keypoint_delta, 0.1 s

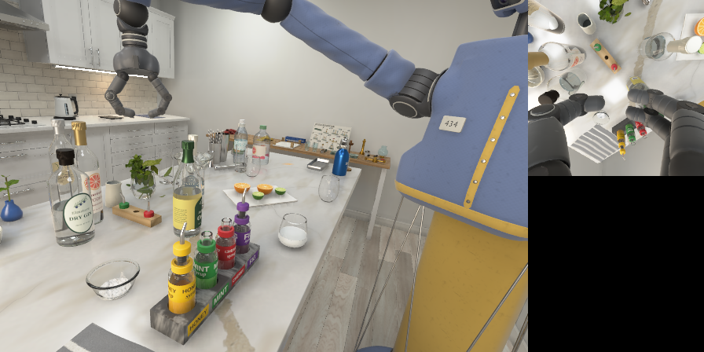R -333 93 758, 7 100 -4, 93 -6 37, 32, tips 0 -28 158, 15 26 160, -15 26 160. Base. Camera 423, 3 29 96, 100 -9 0

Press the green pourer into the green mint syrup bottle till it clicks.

R458520525497499508494500484t500500500i500500500m500500500 B500500500
